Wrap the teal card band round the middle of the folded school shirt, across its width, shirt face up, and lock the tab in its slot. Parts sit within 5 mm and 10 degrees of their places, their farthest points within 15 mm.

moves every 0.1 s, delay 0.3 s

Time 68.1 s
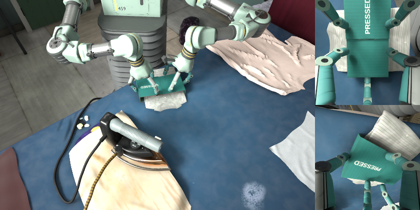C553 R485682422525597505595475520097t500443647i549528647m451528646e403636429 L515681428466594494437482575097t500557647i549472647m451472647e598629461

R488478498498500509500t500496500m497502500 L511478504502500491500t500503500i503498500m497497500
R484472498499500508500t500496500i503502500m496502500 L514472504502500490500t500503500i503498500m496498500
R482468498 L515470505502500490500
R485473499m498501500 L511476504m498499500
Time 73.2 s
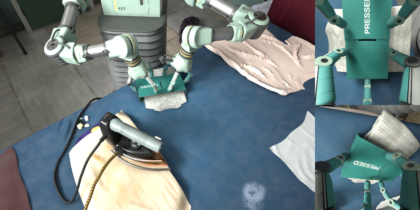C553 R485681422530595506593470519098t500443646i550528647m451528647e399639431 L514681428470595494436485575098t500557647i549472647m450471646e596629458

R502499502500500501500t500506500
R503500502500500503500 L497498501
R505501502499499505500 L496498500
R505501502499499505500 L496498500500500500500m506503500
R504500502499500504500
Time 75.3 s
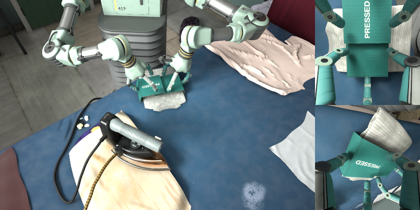C553 R485679422541591508589458518097t500444647i549528646m450528647e395644433 L513681427470595494436484575096t500557647i549472647m452473647e595629457

R503503501498500510500
Rt500500499
L499499501
Lm500499500
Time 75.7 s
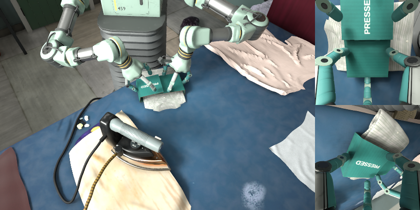C553 R484679422545589509587454518097t500445647i549529646m450528647e392646435 L513682428474596495435486575096t500557647i549472647m452473647e594629456

Rt500500501
Lm499500500
hold
hold
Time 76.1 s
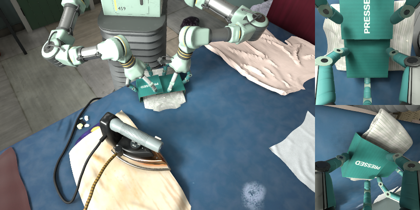C553 R484679421540591508589459518098t500444646i549529646m450528647e394644433 L514682428475597495435487575097t500557647i549472647m452472647e594629455

R500499502
hold
Rt500501499
R500499502 L500499502
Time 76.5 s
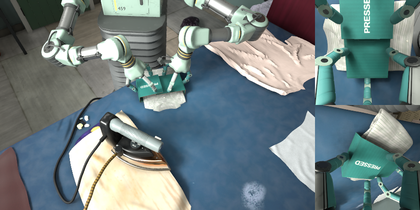C553 R484679421540591508589459518098t500443647i549529646m450528647e395643433 L514682428475597495435487575097t500557647i549472647m451472647e594629455

hold
hold
L499499501
hold
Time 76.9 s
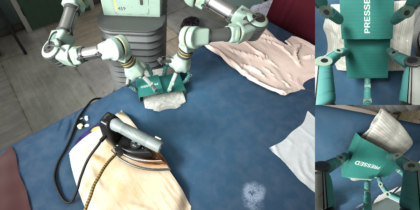C553 R484680422540591508589459519098t500443646i549529646m450528647e395643433 L514682428475597495435487575097t500557647i549472647m451472647e594629455

R500499501500500501500
R501501501499500505500 L499499501
R502502502498500509500
R503503502497500511500t500501501 L500498501499500501500
R503503502498500511500 L500498501499500502500
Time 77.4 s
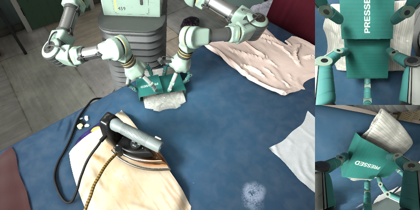C553 R484680422540591508589459519098t500443646i549529646m450528647e395644433 L514682428475597495435487575097t500557647i549472647m451472647e594629455

R502503502498500509500 L500497501499500503500
R502502502498500508500t500502500 L500497501499500504500
L500497501499500504500
L500497501499500504500
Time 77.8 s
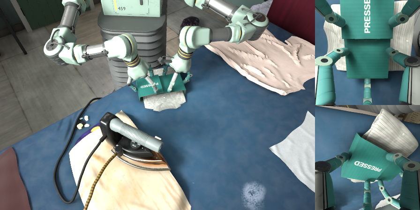C553 R485681422531595506593468519098t500443647i549529646m450528647e399640431 L514682428474596495435487575098t500557647i549472647m451472647e594629456

R500500501 Lm501500500
Ri500499501
hold
Lm501500500
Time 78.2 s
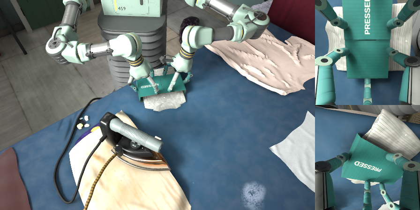C553 R485682422525597505595475520098t500443647i549529646m450528647e402637429 L514682428470595494436485575098t500557647i549472647m450472647e596629458

hold
hold
R498497501501500496500 L499498501500500501500m502500500
R496496501502500492500i500498500 L500498502500500502500
R494495500502500489500 L502498502499500503500
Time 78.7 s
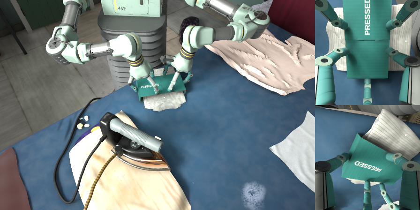C553 R485682422525597505595475520098t500443647i549529647m450528647e403637429 L514681428469595494436484575098t500557647i549472647m450472647e596629459

R492495500502500490500t500499500i502501500m499501500 L504497502499500504500t500502500i502499500m500499500
R492494499500500497500t500498500 L506495503499500500500m499499500
R492491500499500504500t500495500i504503500m497502500 L507491503501500496500t500504500i504498500m496498500
R491484499498500509500 L509483503502500493500
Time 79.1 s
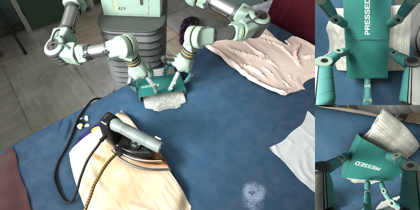C553 R485681422531595506593468519097t500444647i549527647m450528647e400639431 L514681428467594494436483575098t500557647i549472647m451471646e597629460

R489476499498500510500t500496500m497502500 L510475503502500491500t500503500i503498500m497499500
R485467498498500508500t500497500i503502500m497502500 L513467504502500491500t500503500i503498500m497499500
R482462498499500506500 L515463505501500492500t500503500m497499500
R485468499m498501500 L512469504i502499500
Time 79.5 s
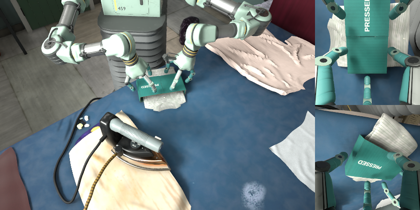C553 R483678421529596506594470519105t500439647i553530647m448530647e398638431 L517679428470595494436484575105t500561647i552470647m448469647e598628461

Rt500499500
hold
hold
hold
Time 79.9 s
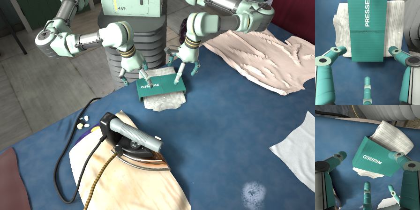C553 R478669420523597504595476520110t500437647i555531647m445532647e397628428 L521670429477597495435488575111t500564647i555468647m445468647e598622459

hold
hold
hold
R498498501
hold
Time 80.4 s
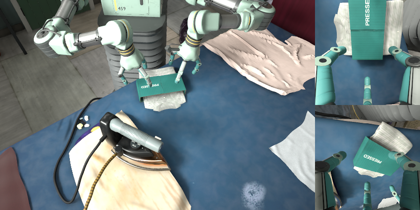C553 R477667420522597505595477520111t500436647i555532647m445532647e397626428 L522668429478597496435489575111t500564647i555468647m445468647e598621460

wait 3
R502513502500500495500t500502500i499500500m502499500 L494510501t500496500i498501500m503501500
R504526503501500490500t500505500i495497500m506497500 L490521500500500501500t500494500i495503500m506503500
R506536503503500485500i497498500m504498500 L487529499500500502500t500496500i496502500m504502500
R506536502504500481500i497498500m504498500 L487530499500500503500t500498500m503502500
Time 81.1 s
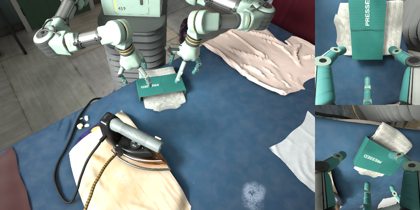C553 R477667420522597505595477520111t500436647i555532647m445532647e396626428 L522668429478597496435489575111t500564647i555468647m445468647e598621460

R508530503504500482500t500502500i497499500 L488525499499500504500t500496500i495503500m505503500
R509524504503500485500 L489519500499500505500t500498500i498501500m502501500
R510515504501500492500t500499500i499500500m502499500 L490512499t500501500i498502500m503502500
R510509503500500497500t500503500i495497500m507496500 L490507499499500503500t500497500i494504500m506503500
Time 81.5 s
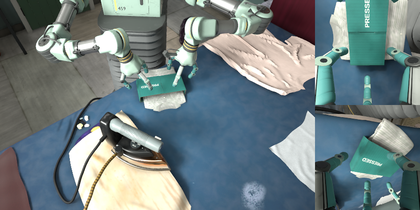C553 R479676421534594507592465519102t500441647i552530647m449530647e393637431 L519675429476597496435488575102t500559647i551470647m449471647e597625458

R508504502499500502500t500501500i499499500m502499500 L491503499t500499500i501500500m499499500
R505502502499500504500t500505500i494496500m505497500 L492501499499500500500i502499500
R502501502t500500499i502501500m496502500 L493499500500500499500t500501500m496498500
Rt500499500 L494498500500500498500
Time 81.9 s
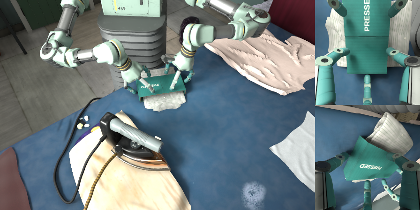C553 R482682421545589509587454518097t500442647i549529647m452528647e391647435 L516680428472596495436485575095t500557647i548473647m454473647e596628459

Rt500499500m496502500 L494498501
R499499501 L495498501500500498500
Ri501501499
R499499501
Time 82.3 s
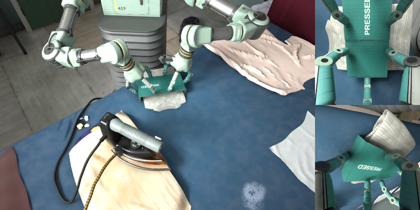C553 R484683422542590509588457518095t500443646i548528647m452528647e393646435 L514681428472596495436486575098t500556647i549472647m450471647e595629457

Rt500501500 Lm502502500
Ri500499500 Lm503502500
hold
hold
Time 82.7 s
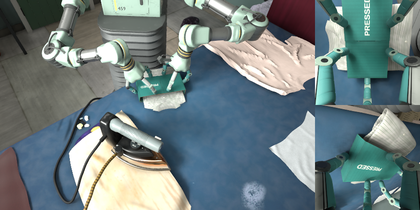C553 R484683422542591509589458519098t500442647i549529646m451528647e393646434 L513681428474596495435487575099t500557647i549472647m449470646e594629455

R500499501 L497499500
R501499501500500499500t500502500 L496499500m504502501
R502498502 L495499500
R503498502
Lm506503500
Lm507504500
